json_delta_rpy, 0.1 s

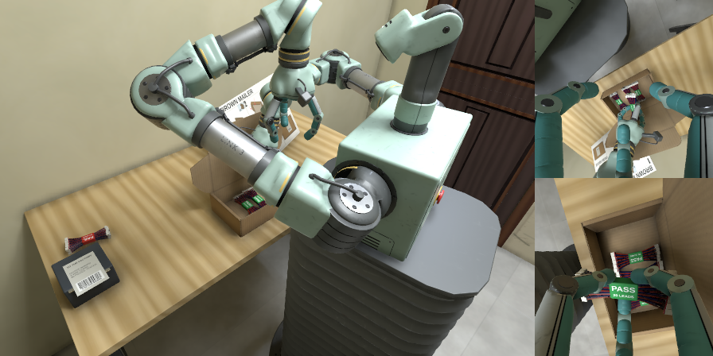R 426 -28 171, 7 31 -95, 55 -80 -22, 29, tips 0 -21 146, 18 8 144, -24 15 147. L 256 60 415, 0 0 -100, 21 98 0, 69, tips 0 43 146, 37 -21 146, -37 -21 146. Base. Camera -79 595 773, 47 -63 -62, -80 -60 1

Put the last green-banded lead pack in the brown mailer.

{"right": {"position": {"x": 5.0, "y": 12.6, "z": -11.3}, "rotation": {"roll": -0.2, "pitch": -1.3, "yaw": 3.1}, "grip": 0.10}, "left": {"position": {"x": 0.2, "y": 0.5, "z": -0.1}}}
